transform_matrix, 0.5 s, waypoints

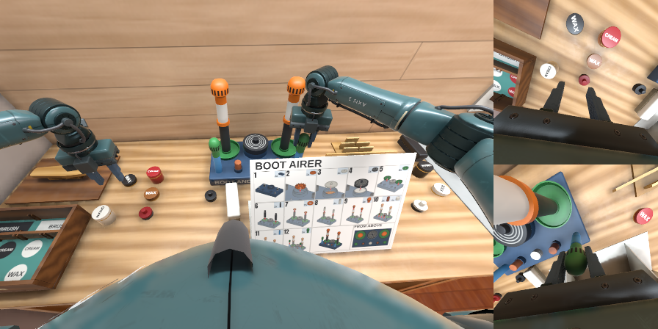R 569 -217 176, 1 1 -100, -21 -98 -1, 35. L 457 362 174, 0 1 -100, 20 -98 -1, 42. Base. Head -3 49. Camera 104 -4 615, 65 -4 -76, -6 -100 0
right matrix: 0.979 -0.206 0.010 0.569 -0.206 -0.979 0.006 -0.217 0.009 -0.008 -1.000 0.176; gripper: 0.035
left matrix: 0.980 0.197 0.001 0.457 0.197 -0.980 0.009 0.362 0.003 -0.008 -1.000 0.174; gripper: 0.042
base: 0.000 0.000 0.000
head: -0.059 0.860

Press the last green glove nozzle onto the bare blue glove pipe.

right matrix: 0.979 -0.205 0.006 0.569 -0.205 -0.979 0.007 -0.217 0.005 -0.008 -1.000 0.156; gripper: 0.025
left matrix: 0.980 0.197 -0.001 0.459 0.197 -0.980 0.009 0.362 0.001 -0.009 -1.000 0.172
head: -0.060 0.859
